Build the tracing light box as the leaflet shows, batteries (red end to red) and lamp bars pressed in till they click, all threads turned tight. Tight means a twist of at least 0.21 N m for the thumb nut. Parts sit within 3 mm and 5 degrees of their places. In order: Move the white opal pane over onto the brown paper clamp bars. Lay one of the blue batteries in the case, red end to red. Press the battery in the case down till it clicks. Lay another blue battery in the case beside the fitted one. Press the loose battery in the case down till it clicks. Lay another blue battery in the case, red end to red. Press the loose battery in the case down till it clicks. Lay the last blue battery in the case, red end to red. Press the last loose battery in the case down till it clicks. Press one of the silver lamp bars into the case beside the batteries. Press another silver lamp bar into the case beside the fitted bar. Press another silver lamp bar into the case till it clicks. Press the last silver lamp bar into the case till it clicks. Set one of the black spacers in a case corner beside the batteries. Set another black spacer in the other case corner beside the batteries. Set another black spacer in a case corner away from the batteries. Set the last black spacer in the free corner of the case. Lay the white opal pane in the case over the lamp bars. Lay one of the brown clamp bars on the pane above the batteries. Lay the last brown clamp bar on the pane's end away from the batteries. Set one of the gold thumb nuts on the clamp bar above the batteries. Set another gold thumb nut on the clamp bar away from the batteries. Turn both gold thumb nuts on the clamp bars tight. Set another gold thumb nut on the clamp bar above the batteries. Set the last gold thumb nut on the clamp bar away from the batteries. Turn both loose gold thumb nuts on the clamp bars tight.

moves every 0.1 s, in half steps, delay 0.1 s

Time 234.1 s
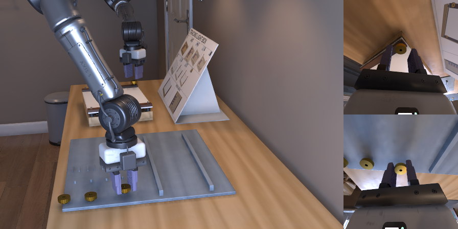C518 R470619493500600500591500542026e431502516 L460606702500600500583500444039e439533777

R487424538500484500500
R479452573502472499500
R471480595503466500500 L500500503
R468494597501464502500
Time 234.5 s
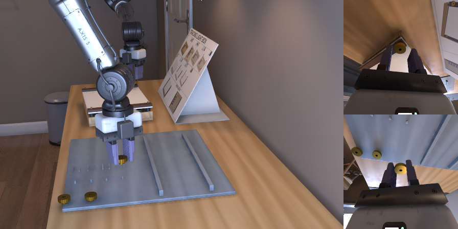C518 R467605503501600500584500554026e430485512 L460606702500600500583500444039e439533777

R467500600501462502500
R469502599500462500500
R469502599500462500500
R469502599502462499500
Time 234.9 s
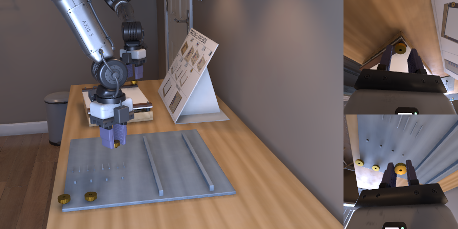C518 R461605524500600499566500575026e430484512 L460606702500600500583500444039e439533777

R469500599503462500500
R468500597501462502500
R469500599500462500500
R469502599500464500500
